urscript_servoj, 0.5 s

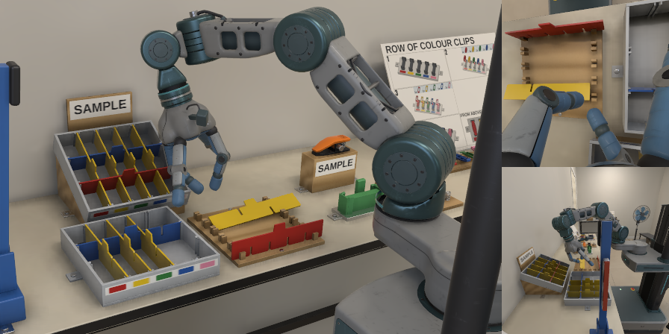R joints 5 -35 42 66 -39 94 28, 532 204 99, -29 -22 -93, 69 63 -36, 13, tips 0 -16 158, 124 0 138, 0 16 158, -125 0 138. Torso joints 509. Camera -513 776 636, 78 -50 -39, -52 -85 5
servoj([0.0808, -0.6033, 0.7300, 1.1571, -0.6886, 1.6432, 0.4832])
rq_move(234)
set_thumb([0.000, -0.016, 0.158])
set_index([0.124, 0.000, 0.138])
set_middle([0.000, 0.016, 0.158])
set_ring([-0.125, 0.000, 0.138])
set_torso([0.509])

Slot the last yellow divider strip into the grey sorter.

servoj([-0.4017, 0.2396, 0.8724, 1.0790, -0.0224, 1.7958, -0.0497])
rq_move(235)
set_thumb([0.000, -0.015, 0.157])
set_torso([0.510])
